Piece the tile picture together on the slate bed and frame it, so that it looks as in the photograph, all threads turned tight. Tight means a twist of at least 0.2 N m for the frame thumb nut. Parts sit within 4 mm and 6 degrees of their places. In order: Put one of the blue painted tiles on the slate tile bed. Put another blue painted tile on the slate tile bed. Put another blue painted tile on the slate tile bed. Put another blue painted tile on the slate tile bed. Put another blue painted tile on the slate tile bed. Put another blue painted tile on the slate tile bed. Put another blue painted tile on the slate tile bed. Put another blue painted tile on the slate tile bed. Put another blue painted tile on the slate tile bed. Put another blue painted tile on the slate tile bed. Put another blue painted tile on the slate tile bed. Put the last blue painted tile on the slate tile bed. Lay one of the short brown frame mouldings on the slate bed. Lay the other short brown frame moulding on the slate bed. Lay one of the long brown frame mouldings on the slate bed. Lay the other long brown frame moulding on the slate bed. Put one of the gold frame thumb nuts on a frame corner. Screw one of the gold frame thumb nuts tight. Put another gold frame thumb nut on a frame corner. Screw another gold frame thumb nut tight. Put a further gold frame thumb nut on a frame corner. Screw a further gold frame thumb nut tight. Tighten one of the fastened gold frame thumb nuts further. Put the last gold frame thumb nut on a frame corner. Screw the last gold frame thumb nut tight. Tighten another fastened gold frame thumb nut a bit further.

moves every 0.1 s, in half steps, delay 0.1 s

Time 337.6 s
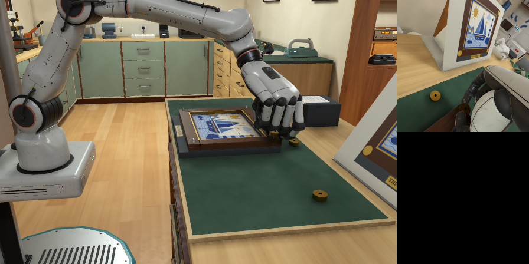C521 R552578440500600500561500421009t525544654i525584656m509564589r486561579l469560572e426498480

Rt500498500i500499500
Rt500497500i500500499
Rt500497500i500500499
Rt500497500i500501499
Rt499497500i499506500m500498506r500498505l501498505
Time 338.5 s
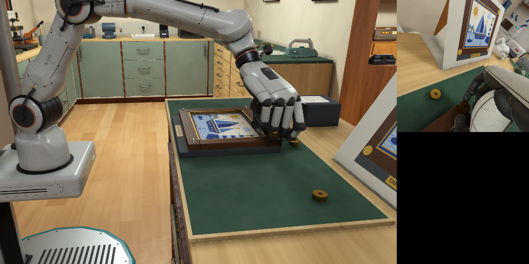C521 R551578440500600500561500421018t524539654i524595656m509561599r486559585l469557577e426498480

R499490501r500500503l501500502
R497490500m500500502r500500503l501500502
Rl501500502
Rr500499502l500500502
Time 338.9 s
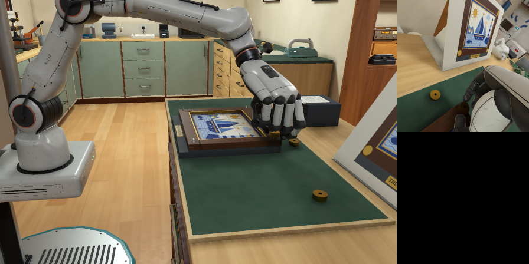C521 R551577440500600500561500421018t525539654i524594657m509562604r486558591l469556582e425498480

hold
Rr500499501l501499501
R504498516l501499501
R515496544
R506496538
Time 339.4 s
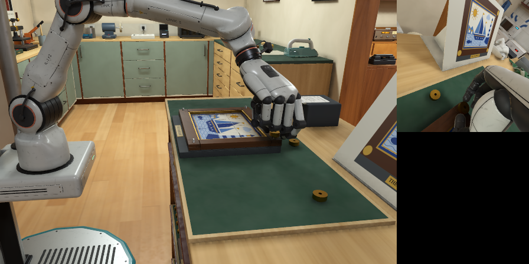C521 R552577442500600500561500421017t525539654i524594657m509562605r486557593l470555584e427499481

R483498497
R453498471
R428498480i500498499
R445500475i500492497
